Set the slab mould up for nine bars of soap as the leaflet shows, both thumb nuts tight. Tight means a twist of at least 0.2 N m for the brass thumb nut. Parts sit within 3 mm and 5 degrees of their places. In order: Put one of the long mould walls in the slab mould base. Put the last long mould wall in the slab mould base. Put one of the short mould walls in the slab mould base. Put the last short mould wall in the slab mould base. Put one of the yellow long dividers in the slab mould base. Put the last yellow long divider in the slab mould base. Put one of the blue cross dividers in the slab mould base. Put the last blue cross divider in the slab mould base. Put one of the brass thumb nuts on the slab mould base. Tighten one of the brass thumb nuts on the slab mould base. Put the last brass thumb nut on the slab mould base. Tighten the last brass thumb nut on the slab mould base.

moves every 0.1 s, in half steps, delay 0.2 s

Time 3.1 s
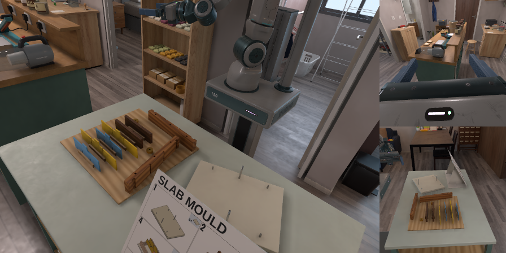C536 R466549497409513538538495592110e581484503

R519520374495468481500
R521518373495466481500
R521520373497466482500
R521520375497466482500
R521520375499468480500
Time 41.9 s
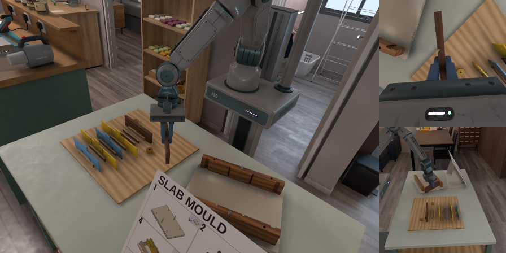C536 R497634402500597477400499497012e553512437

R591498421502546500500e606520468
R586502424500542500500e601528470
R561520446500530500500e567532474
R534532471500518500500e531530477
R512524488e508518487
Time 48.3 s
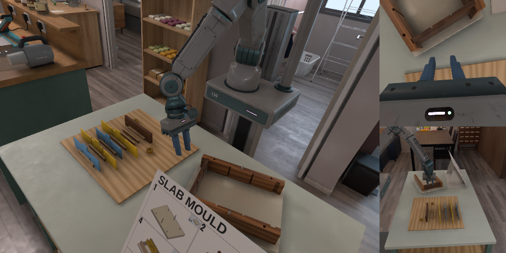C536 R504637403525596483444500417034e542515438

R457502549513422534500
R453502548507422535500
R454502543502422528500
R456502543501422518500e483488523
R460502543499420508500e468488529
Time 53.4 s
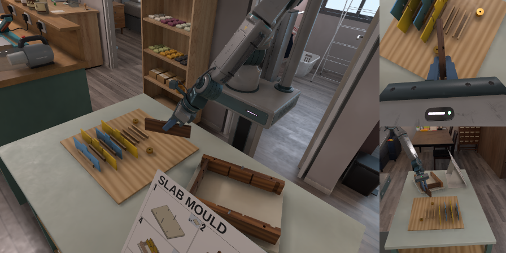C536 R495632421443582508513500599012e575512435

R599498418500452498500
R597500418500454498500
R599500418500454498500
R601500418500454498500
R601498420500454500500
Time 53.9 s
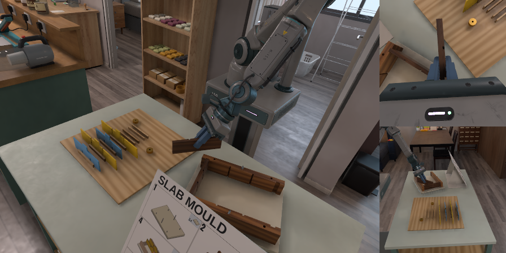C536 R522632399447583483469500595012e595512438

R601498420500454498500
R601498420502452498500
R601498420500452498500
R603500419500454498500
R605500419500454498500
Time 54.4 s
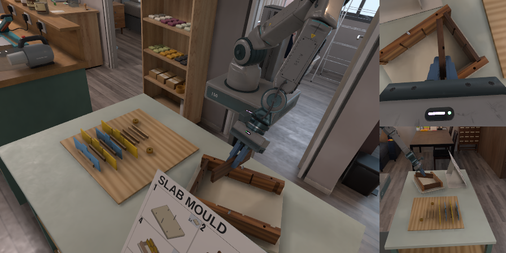C536 R552632375462584461428500570012e604512442

R599498422500454498500
R594502427502456498500
R571516447502468500500
R538528468500482500500
R518522487
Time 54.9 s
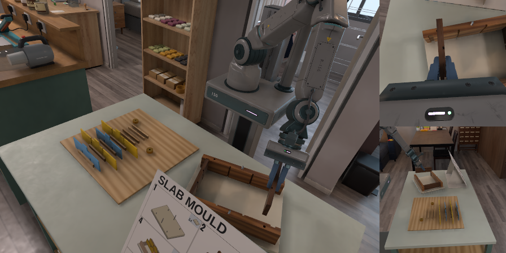C536 R574634358477585452409499541012e599514438

R506508497500498500500
hold
hold
hold
hold
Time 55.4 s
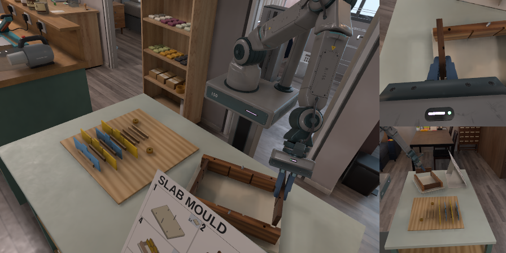C536 R577637357479585451407499538012e603517437

R500502502
R503506504498498498500
R503508506
R503508504
R498510500
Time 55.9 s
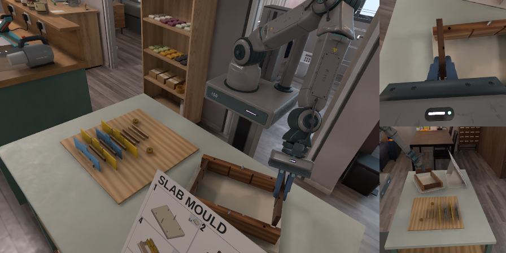C536 R577638357480584450407500537012e609520437

R498512498
R499510496
R499510496
R498510498
R498512500
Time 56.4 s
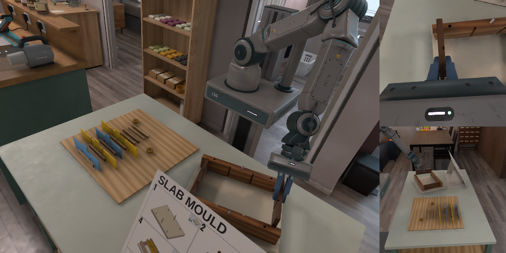C536 R577641357480584450407500537012e613523436

R499516504498502502500
R499518506494502503500
R501510504491500505500
R502502500491500505500
R500504498
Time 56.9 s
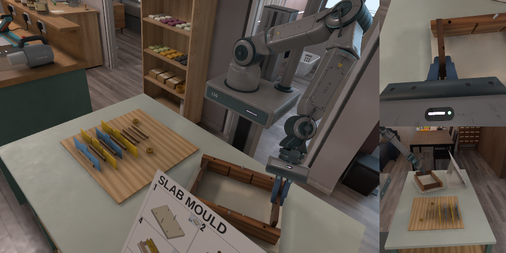C536 R577645357479582447407500537012e625532437

R500510498
R500512500
R500510500
R500510500
R500512500
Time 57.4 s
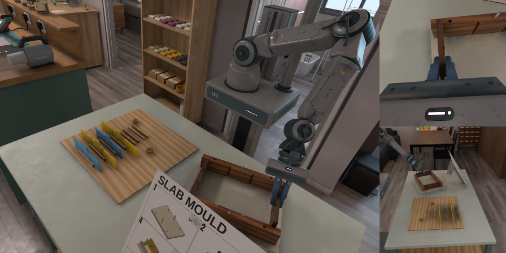C536 R577647357477580445407500537012e629537438

R500512502
R500510502
R500510500
R500510500
R500512500
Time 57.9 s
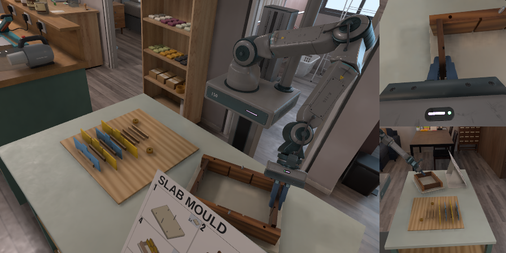C536 R577650357477580445407500537012e631541437

R500512500
R500510500
R500506502
hold
hold
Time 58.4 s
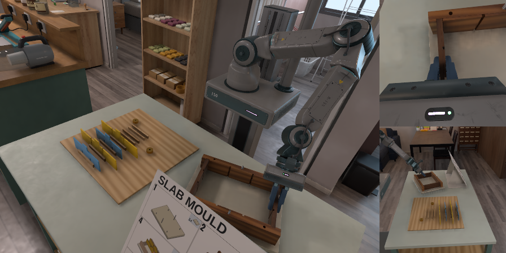C536 R577652357477580445407500538012e631543436

R500500500
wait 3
R500500500500500500519
R500502500
R500504502
R498504502
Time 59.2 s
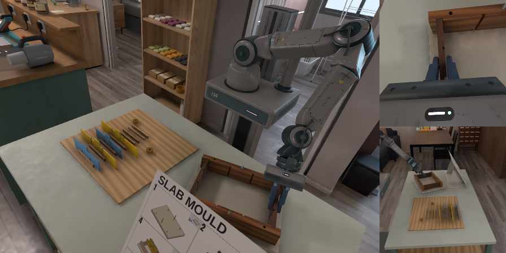C536 R577652357477580445407500538031e632544436

hold
R500482500
R500454500
R491428505500502500500
R477416512500508500500
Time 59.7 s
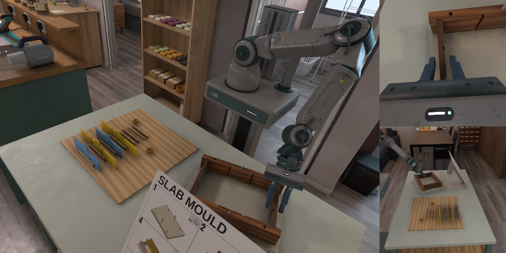C536 R577648357477580445407500538031e630539437

R449434526500520500500
R414468546500532500497
R392494559500542500500
R386502562500544500500
R384502564500544500500
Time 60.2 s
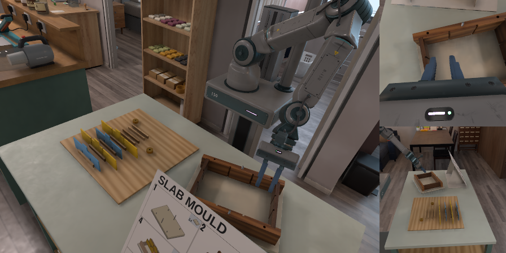C536 R560635366466580451418500557028e619524440

R386502564500544500500
R388502564500546500500
R386502564500546500500
R387502566500544500500
R389502566502544500500
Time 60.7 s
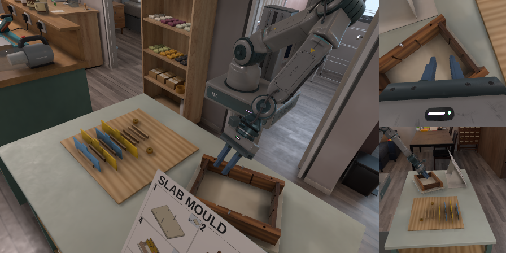C536 R529636383449580469449501586028e607522434

R391502565502544500500
R390502563500544500500
R391502565500544502500
R391500567500544502500
R391500565500544500500
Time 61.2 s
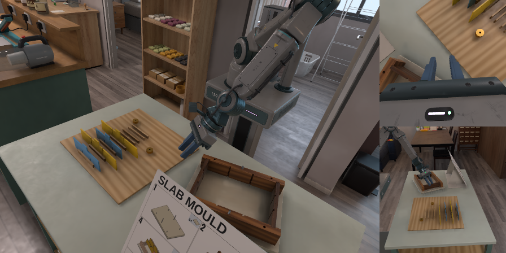C536 R499637401441580493488500599028e583520428

R393502565500544500500
R393502565500544500500
R395502565500544500500
R393502565500544500500
R393502565500544500500
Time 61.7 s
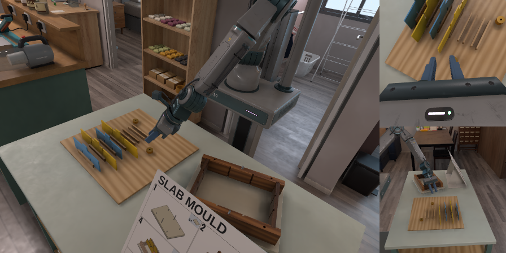C536 R470637418443580517529500596028e554521429

R397502564500544500500
R399502564500544500500
R417510553500536500500
R443522535500524500500
R470520517500512502500
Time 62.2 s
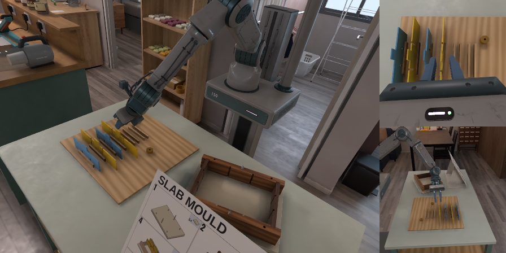C536 R443639435454580538564499577028e528529435

R489510506
hold
hold
R502502500
R502522500502500500500
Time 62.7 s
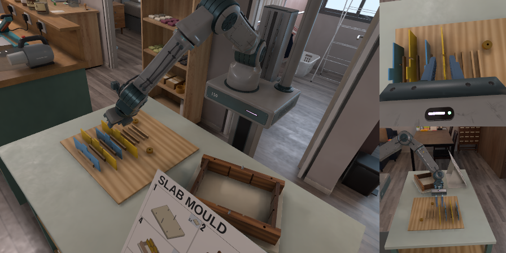C536 R439642437456580541568500573028e524533435

R502542502
R500550500
R500542500
R500524500
R500508500
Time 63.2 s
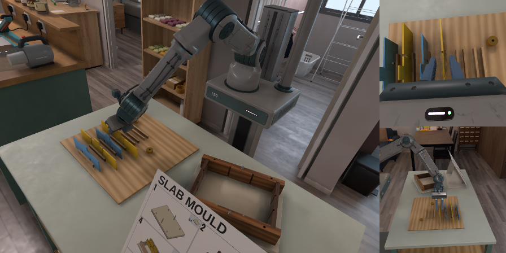C536 R440652437456580542568499573028e522539432

hold
R500500502500500500473
hold
hold
hold
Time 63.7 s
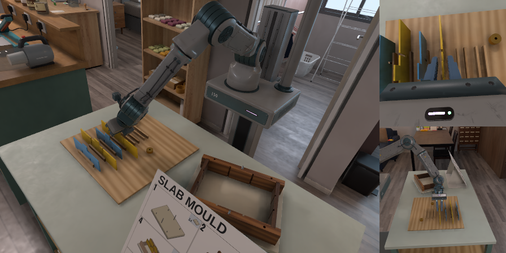C536 R440652437456580542568499573004e522540431

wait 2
R500472500e510482502
R500444500
R502420498
R506412497500502500500
R526422484500518500500
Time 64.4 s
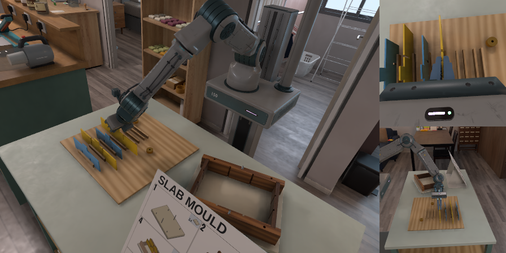C536 R440644437456580542568499573004e525533434

R552440472500538500500
R576468456500554498500
R593488447500564498500
R599500444502568500500
R600502442500568500500
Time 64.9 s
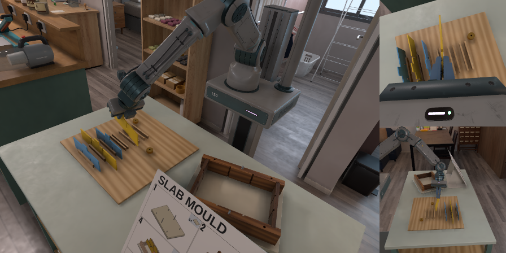C536 R455628429474580554590500544004e531528433

R602502440500568498500
R602500440500570498500
R602502438500570498500e511528478
R601502436498570500500
R601500436498570500500
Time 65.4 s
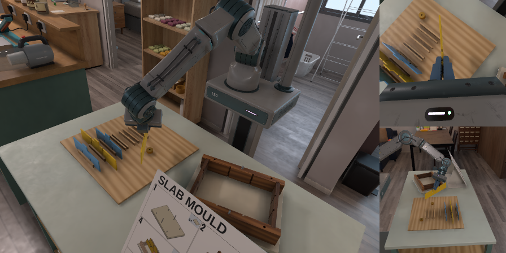C536 R479628414507580559599500489004e534536426

R599500436500570500500
R599502434500570500500
R599502430498570500500
R597500431498570500500
R595500431500570500500e532480499
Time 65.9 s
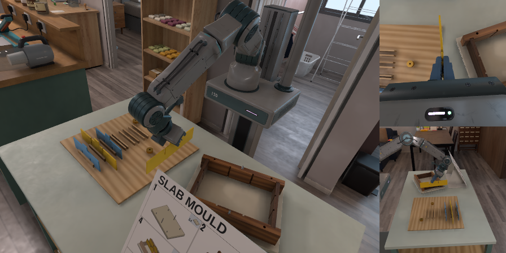C536 R506628397540581543573501432004e539536424

R594500429500570500500e540476500
R594500429498568500500e545470503
R592500429498568500500
R590500430500570502500
R588500430500570502500
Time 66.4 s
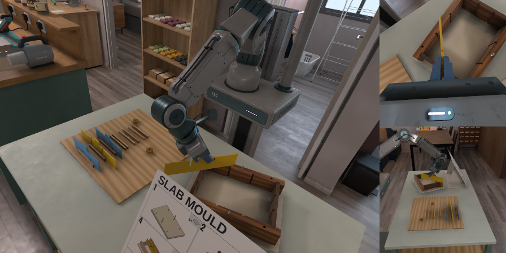C536 R532628378557582511518501402004e549529425

R581504435500564502500
R558520455500546500500
R533534475500528500500
R512526488
hold
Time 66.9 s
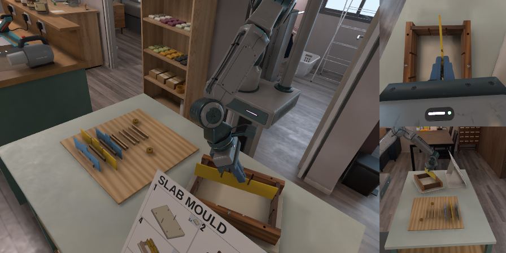C536 R551631363554582482466501406004e560524426

R500500502498500500500
hold
hold
hold
R498504498
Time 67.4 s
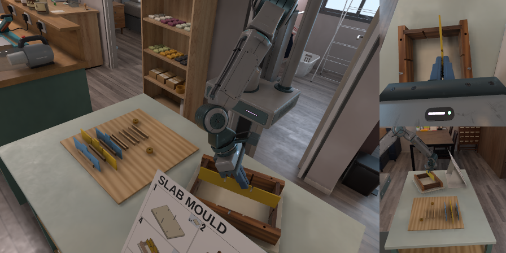C536 R552633362553582479463500407004e560524425

R496508499500502500500e507508493
R498510498e507508493
R500510500e501506496
R500510500e497506496
R502510500e499506496
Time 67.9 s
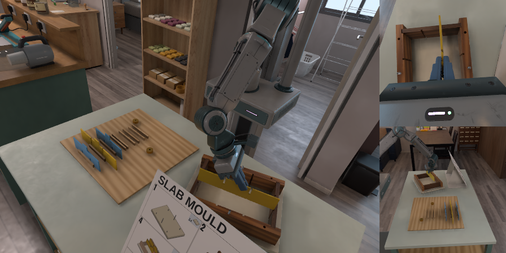C536 R552635362553582479462500408004e560526424

R504510499e501506496
R504510499e499506496
R500510500
R500510500
R498510500500500498500
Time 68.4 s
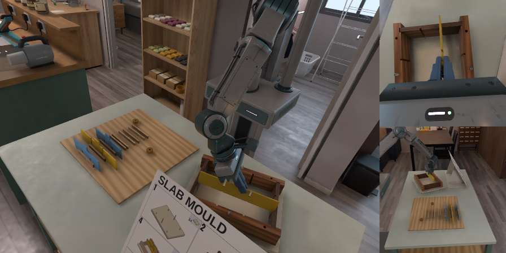C536 R552638362553582479462501407004e560527423

R496510503497500496500
R496508503497500494500
R498508500497500494500
R498510500
R500512500
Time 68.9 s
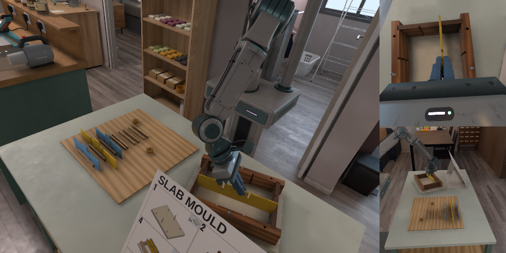C536 R552641362555580477462500408004e557530422

R500512500
R500510500
R500510500
R500510502
R500512502
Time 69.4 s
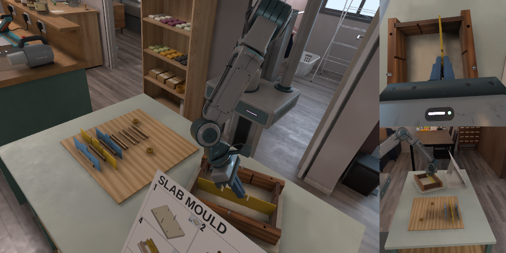C536 R552644362556580477462500407004e556532421

R500512500
R500510500
R500510500
R500510500
R498512500
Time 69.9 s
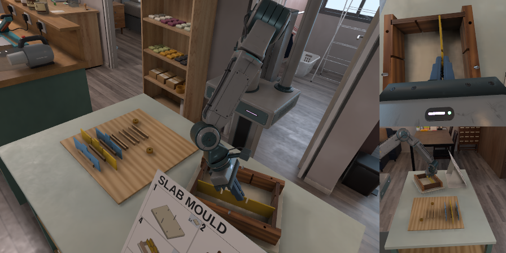C536 R552647362556580477462500407004e556534420

R498512500
R500508502
hold
hold
R500500500500500500500
